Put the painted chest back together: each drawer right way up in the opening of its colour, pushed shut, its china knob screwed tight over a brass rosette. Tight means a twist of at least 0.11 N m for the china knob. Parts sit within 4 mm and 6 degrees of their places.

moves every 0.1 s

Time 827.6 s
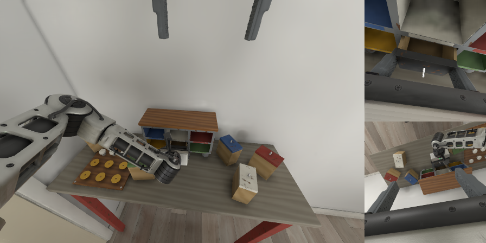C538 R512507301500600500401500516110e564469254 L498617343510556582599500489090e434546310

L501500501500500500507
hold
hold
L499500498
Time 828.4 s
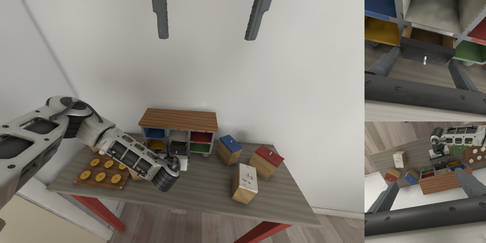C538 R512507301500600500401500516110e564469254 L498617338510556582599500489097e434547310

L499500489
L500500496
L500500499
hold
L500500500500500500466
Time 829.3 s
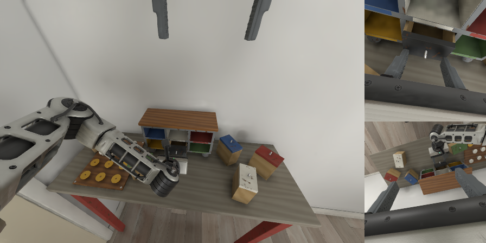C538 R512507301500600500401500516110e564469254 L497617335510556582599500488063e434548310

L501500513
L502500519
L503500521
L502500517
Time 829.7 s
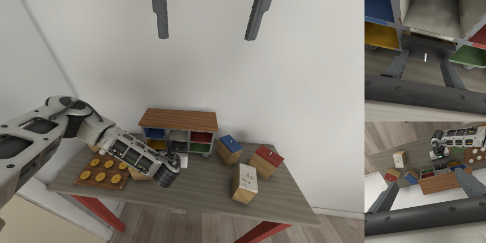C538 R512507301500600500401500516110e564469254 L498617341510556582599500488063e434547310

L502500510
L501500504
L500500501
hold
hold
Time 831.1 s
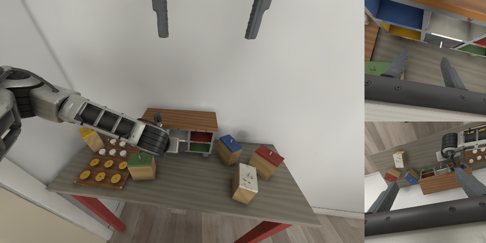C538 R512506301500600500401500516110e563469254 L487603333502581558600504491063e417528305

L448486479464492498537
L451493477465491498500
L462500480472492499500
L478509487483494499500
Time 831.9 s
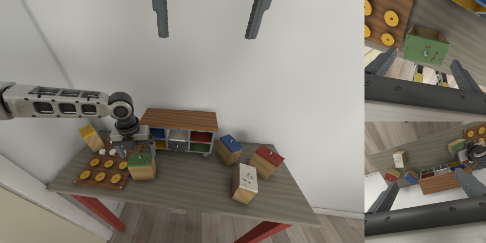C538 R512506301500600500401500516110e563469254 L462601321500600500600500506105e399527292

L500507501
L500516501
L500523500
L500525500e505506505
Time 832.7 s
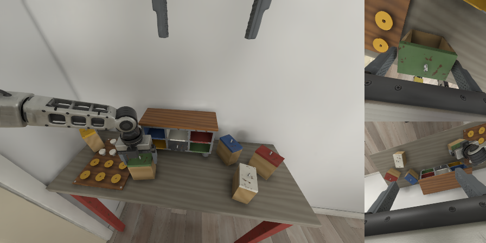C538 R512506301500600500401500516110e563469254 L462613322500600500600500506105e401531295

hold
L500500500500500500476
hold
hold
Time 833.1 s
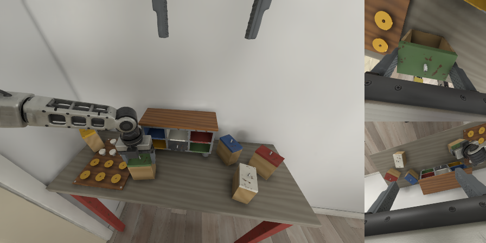C538 R512506301500600500401500516110e563469254 L462613322500600500600500506089e401531295

hold
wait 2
L500492500
L503483500502500500500
L517477498511501499500
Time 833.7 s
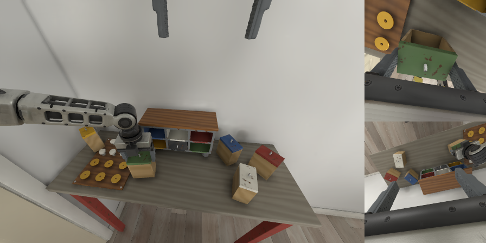C538 R512506301500600500401500516110e564469254 L464609322500600503600499506089e401530294

L532478495521503499500
L544490493530504499500
L551503491534504499500
L554511488536505497500
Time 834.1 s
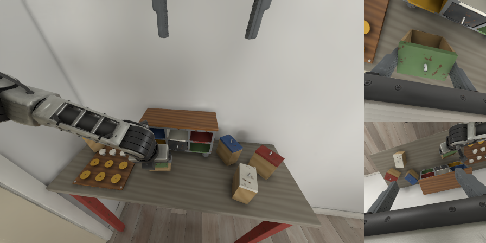C538 R512506301500600500401500516110e563469254 L483606318503589546600498499089e412529302

L554512488537505496500
L553512488537505494500
L551512490537506494500
L547512495537507495500
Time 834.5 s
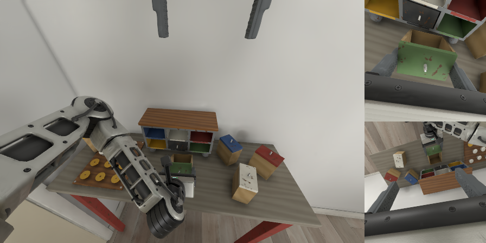C538 R512506301500600500401500516110e563469254 L505612313514551585599494488089e446548311

L544511499535506496500e558550483
L534507501528503497500e515563475
L520503503521499499500e491560473
L511502506517496501500e491547474
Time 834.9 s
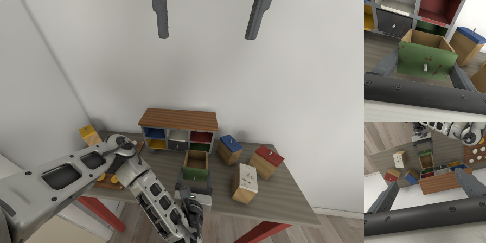C538 R512506301500600500401500516110e564469254 L517615314516515598599496484090e458572302

L512501507516496501500e501533477
L511501510512497501500e501522484
L507500515507498501500e498512491
L503500512503499501500e497505496
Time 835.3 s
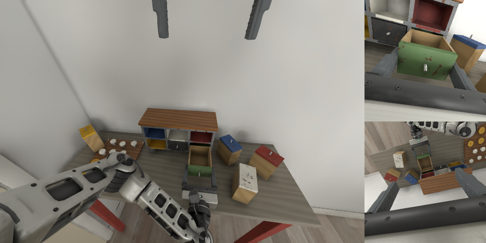C538 R512506301500600500401500516110e564469254 L521615319512500599599500488090e458583295

hold
L500499501501500500500
hold
hold
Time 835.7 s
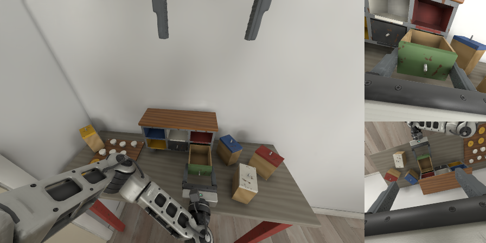C538 R512507301500600500401500516110e563469254 L521615319512500599599500488090e457583294

L501500502
L501500504e497502499
L501500506e495504498
L500500506e495503498
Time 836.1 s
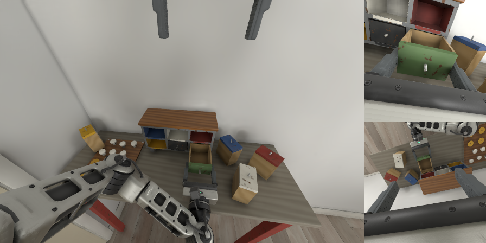C538 R512506301500600500401500516110e564469254 L522615321512500599599500488090e457584294

L500500506e496502498
L501500505e496503498
L501500505e496503498
L500500504
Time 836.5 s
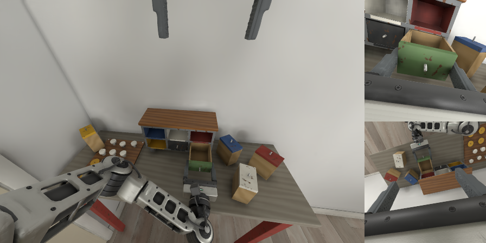C538 R512506301500600500401500516110e563469254 L522615323512500599599500488090e455585293

hold
hold
hold
L502499510e496502499
L503500521e494502498
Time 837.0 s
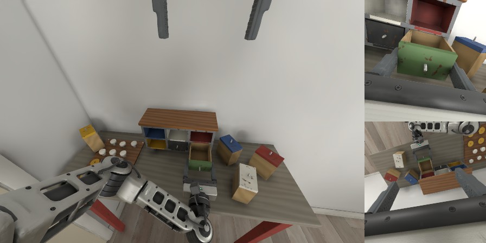C538 R512506301500600500401500516110e563469254 L522615325512500599599500488090e454585293

L503501529e496498502
L504500533
L504500531
L503500524
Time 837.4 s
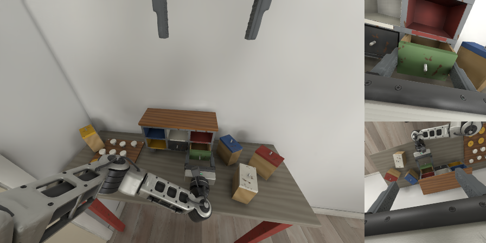C538 R512506301500600500401500516110e563469254 L523615337511499599599500489090e453584294

L502500513
L500500504500500500510
L500500500500500500508
hold
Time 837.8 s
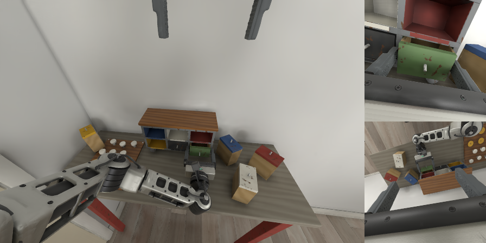C538 R512506301500600500401500516110e563469254 L524615342512500599599500488100e454583295

hold
L500500499
L499500492
L498500485
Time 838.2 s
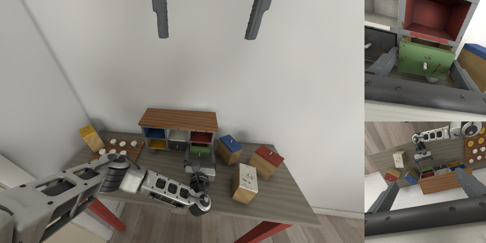C538 R512506301500600500401500516110e563469254 L524615339512500599599500488098e454583295

L498500483
L498500485
L499500490
hold
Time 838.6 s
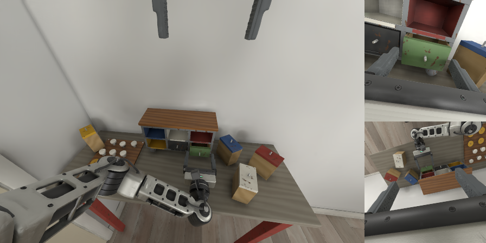C538 R512506301500600500401500516110e563469254 L523615334512500599599500488098e453585293

L500500499
L500500500500500500465
hold
hold
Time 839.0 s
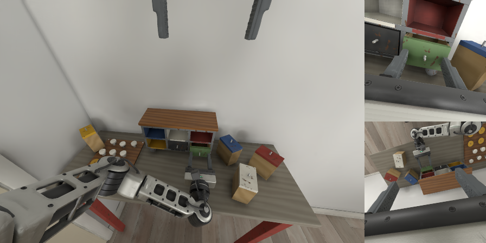C538 R512506301500600500401500516110e563469254 L523615334512500599599500488063e453585293

hold
L500500502
L500500508
L501500516
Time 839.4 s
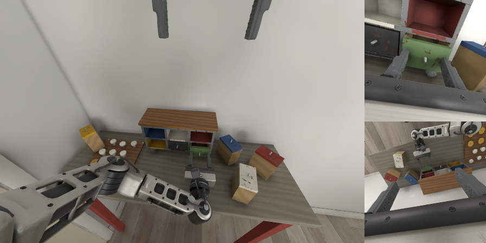C538 R512506301500600500401500516110e563469254 L523615336512500599599500488063e453585294

L502500519
L502500518
L502500511
L501500505
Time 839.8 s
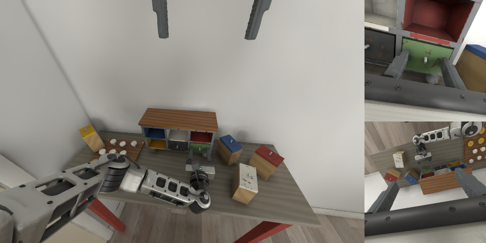C538 R512506301500600500401500516110e563469254 L524615342512500599599500488063e453583295

L501500502
hold
hold
hold
L498500491
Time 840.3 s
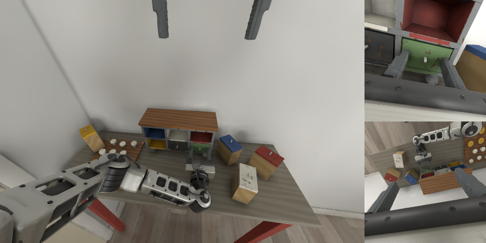C538 R512506301500600500401500516110e563469254 L524615343512500599599500488063e454583295

L493499482499500500500
L477494479496500500500e477495504
L460487483493500501500
L447483493491501501500
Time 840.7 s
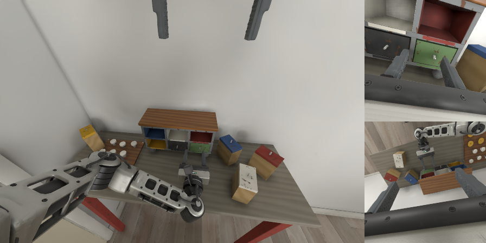C538 R512507301500600500401500516110e563469254 L515613335512505599599500488063e444582296

L441481503490501501500
L439479509489500502500
L440479510489500502500e436461494
L440479510490500501500e437457486
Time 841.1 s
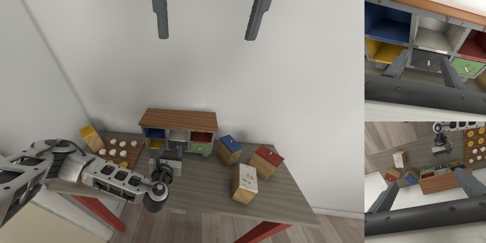C538 R512507301500600500401500516110e564469254 L490604337513522597599500487063e416568296

L440479511490500501500e438455476
L440479511489500501500e442455465
L441479511489500501500
L441479510489500502500
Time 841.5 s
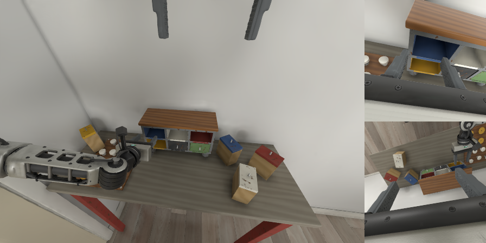C538 R512506301500600500401500516110e564469254 L464595342513537592599499486063e391549282

L440478509489499502500
L440477507489499502500
L441476506489499501500
L443475504489499501500
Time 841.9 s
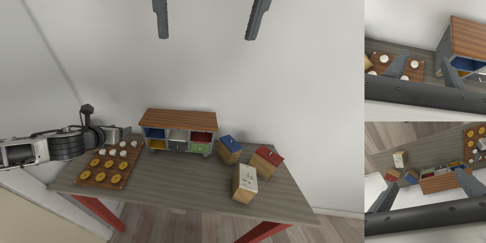C538 R512507301500600500401500516110e564469254 L442587345511550586599500487063e377537257

L448477503490499501500
L461483501492500501500
L476489500495500501500
L489495500
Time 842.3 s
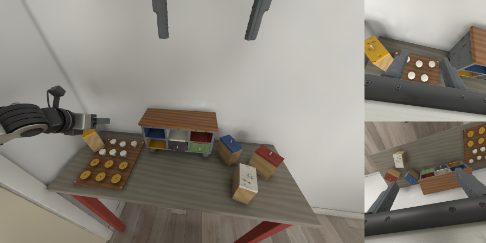C538 R512506301500600500401500516110e564469254 L422577346510561579599500488063e375535244

L496499500
hold
L500501500
hold
hold
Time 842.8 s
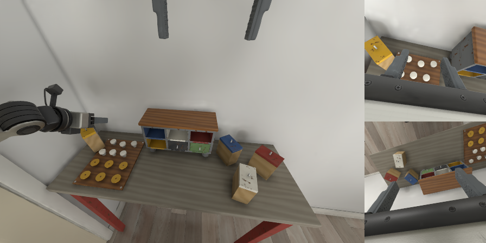C538 R512506301500600500401500516110e564469254 L421577346509562578599500488063e375535244

hold
R499502501499501502500
R497506503499501505500
R496509505498503509500
R494512506496504513500e514504505
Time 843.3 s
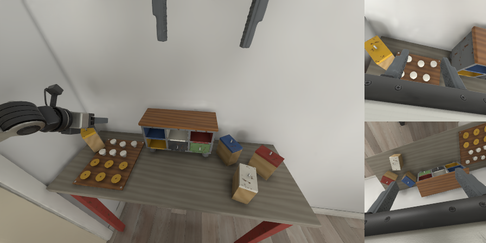C538 R511509302493600498402493518110e566470255 L421577346509562578599500488063e375535244

R491515507495506516500e517506506
R489517508494508519500e522509508
R489517509492511523500e527512509
R489516511490515525500e530514509
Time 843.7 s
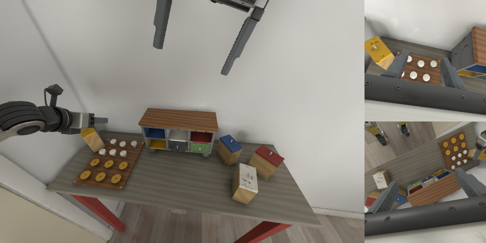C538 R506515306465593492410469531110e575473258 L421577346509562578599500488063e375535244

R489516513488518526500e532517510
R491515516486521528500e534520509
R495514520484525529500e535523507
R500514523482529528500e536525505
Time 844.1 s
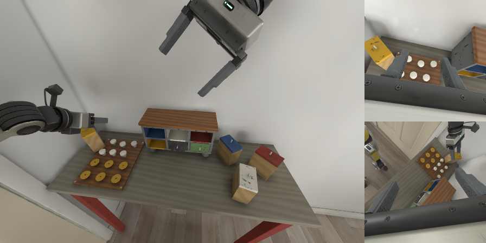C538 R503521311432573491437449559110e589482262 L421577346509562578599500488063e375535244

R506516526480532526500e536528503
R514521529477534525500e536530501
R522527530475535523500e534531498
R529534529474537520500e532531495
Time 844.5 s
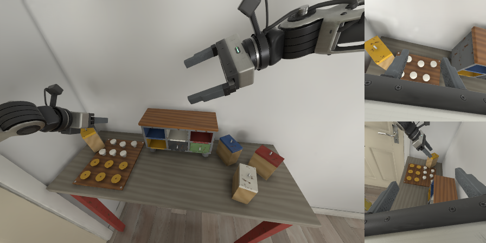C538 R508531325409539516502465594110e605494263 L421577346509562578599500488063e375535244

R534542525473537517500e530531492
R539549518471536514500
R541555510471535511500
R541558501471532508500
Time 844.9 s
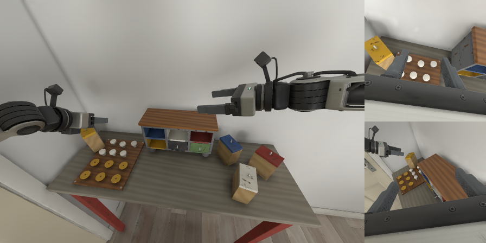C538 R524552332419534549555511583110e617508258 L421577346509562578599500488063e375535244

R539559493472529505500
R535556486474526503500
R530552479476523502500e514520486
R526545476479519501500e512518486
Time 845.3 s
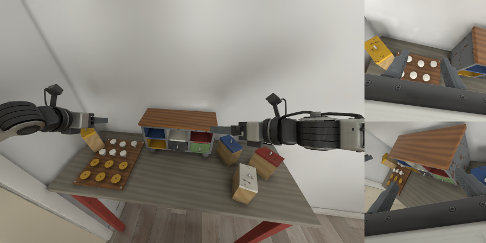C538 R539576327439551561579541545110e624517252 L421577346509562578599500488063e375535244

R521538477482515500500e508513489
R515529480485511500500e505509492
R510520484489508500500
R506511490494505499500
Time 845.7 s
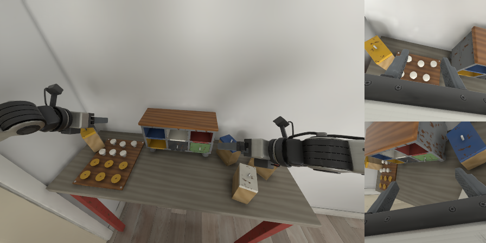C538 R547589318450564558585549520110e627522248 L421577346509562578599500488063e375535244

hold
hold
hold
hold
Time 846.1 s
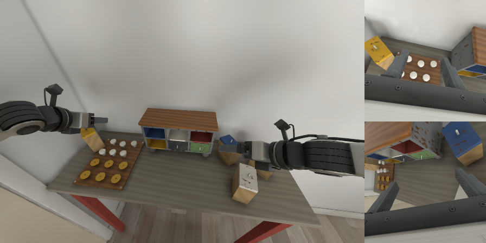C538 R547590317451566557586549517110e627522248 L421577346509562578599500488063e375535244

R502493501498501501500e501494497
R506488502495503501500e500488495
R515490504489507501500e496479497
R524497506483511501500e495478498
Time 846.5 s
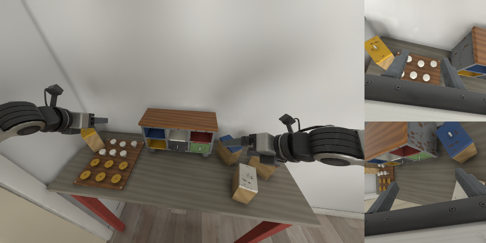C538 R552586318454571553586551505110e627518246 L421577346509562578599500488063e375535244

R531501509478515501500e497488499
R537505509474518501500e501505501
R540508508471520500500e502512505
R541510507470520499500e499514512
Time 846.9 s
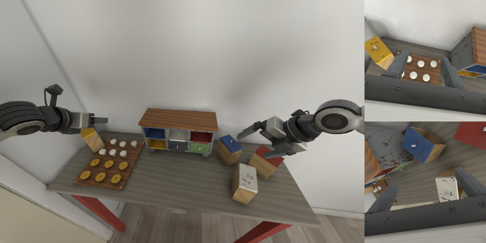C538 R566588322464586536582547468110e626517247 L421577346509561578599500488063e375535244

R541511508471520497494e493510521
R543513508471520495500
R542514507473520493500
R541516507474519491500e482507532
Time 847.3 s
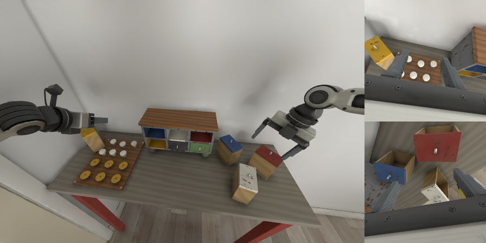C538 R586594325478598501567516427104e622520257 L421577346509562578599500488063e375535244

R532518506480514492500e484512528
R518518504489508495500e489510518
R508514501496503498500
hold
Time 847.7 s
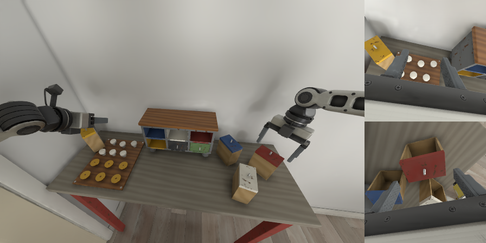C538 R593601326483598488559501419104e617524266 L421577346509562578599500488063e375535244

hold
hold
R501507501500500499500
R501516501
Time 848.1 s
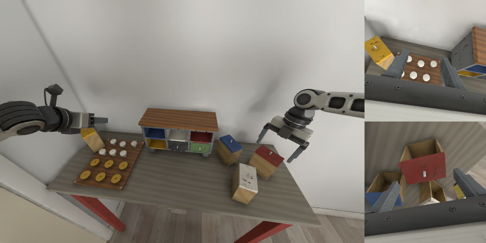C538 R593603327484598488559500419104e617525266 L421577346509562578599500488063e375535244

R500523501
R500525501
R500520500
R500513500
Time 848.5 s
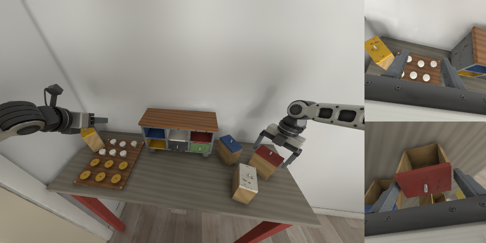C538 R593611327484598488559500419104e616530268 L421577346509562578599500488063e375535244

R500506500
R500503500
R500501500500501500500
hold
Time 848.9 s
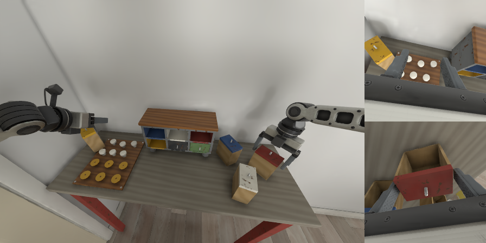C538 R593613327484598488559500419104e616531268 L421577346509562578599500488063e375535244

hold
R500500500500500500476
hold
hold
